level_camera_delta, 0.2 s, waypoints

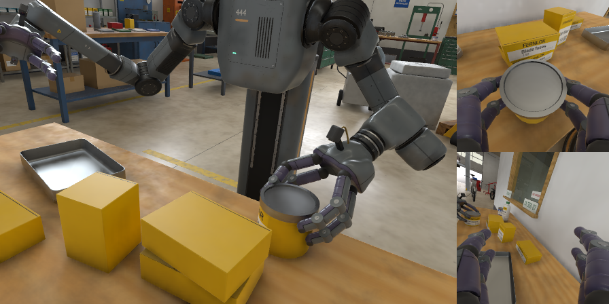R -474 119 715, 40 7 -91, -85 -33 -40, 151, tips 22 -87 176, 22 87 176, -22 87 176, -22 -87 176. L 136 322 469, -73 58 -37, -45 0 89, 91, tips 22 56 176, 22 -55 176, -22 -54 176, -22 55 176. Camera 384, 3 41 91, 100 -7 0

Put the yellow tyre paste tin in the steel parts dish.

R500500500 L500500500500500500483t500465494i500549488m500550487r500450488
